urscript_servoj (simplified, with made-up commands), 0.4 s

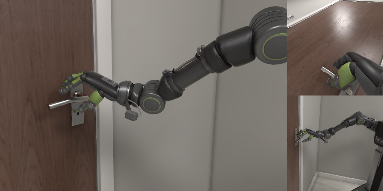R joints 116 -8 -29 71 8 43 23, 750 -274 1036, 82 -16 -55, 54 -10 84, 41, tips 16 20 113, 24 75 114, 6 79 115, -11 80 111, -28 81 98. Torso joints 746. Camera 564 494 1222, 0 -97 -23, -100 0 1
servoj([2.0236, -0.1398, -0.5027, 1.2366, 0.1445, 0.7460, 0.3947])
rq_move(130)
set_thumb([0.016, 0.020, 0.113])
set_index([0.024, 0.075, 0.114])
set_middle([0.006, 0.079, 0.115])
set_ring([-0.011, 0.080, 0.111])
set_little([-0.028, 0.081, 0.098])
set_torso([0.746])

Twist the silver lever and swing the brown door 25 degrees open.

servoj([1.9134, -0.0818, -0.5066, 1.0551, 0.1648, 0.6925, 0.3668])
rq_move(175)
set_thumb([0.016, 0.026, 0.113])
set_index([0.025, 0.066, 0.113])
set_middle([0.006, 0.070, 0.114])
set_ring([-0.011, 0.072, 0.111])
set_little([-0.028, 0.074, 0.099])
